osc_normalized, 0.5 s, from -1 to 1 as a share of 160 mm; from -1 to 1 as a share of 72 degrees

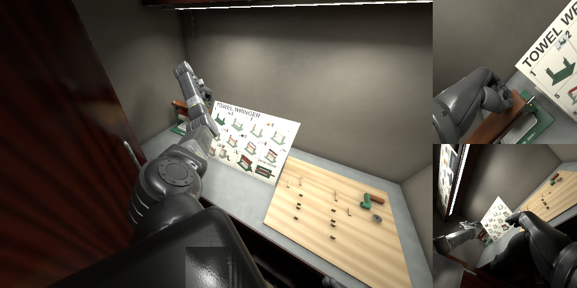R 197 -21 182, -28 96 6, 96 27 3, 96, tips 15 -12 123, 21 106 124, 4 106 125, -13 107 122, -28 104 102. L 318 774 212, 0 1 -100, -97 -25 -1, 12, tips 17 -27 125, 16 -64 126, 7 -44 63, -10 -42 56, -22 -41 51. Base. Head 63 41. Camera 26 77 590, 34 67 -66, 89 -45 0

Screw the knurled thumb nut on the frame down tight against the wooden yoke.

[0.000, 0.000, 0.000, 0.000, 0.000, 0.000, -1.00, 0.000, 0.000, 0.000, 0.000, 0.000, 0.000, 0.000, 0.000, 0.000, 0.000, 0.000, 0.000, 0.000, 0.000, 0.000, 0.000, 0.005, 0.005, 0.006, -0.003, -0.303, 1.00, 0.000, 0.000, 0.000, 0.000, 0.000, 0.000, 0.000, 0.000, 0.000, -0.006, -0.011, -0.005, 0.000, 0.000, 0.000, 0.000, 0.000, 0.000, 0.000, 0.000]
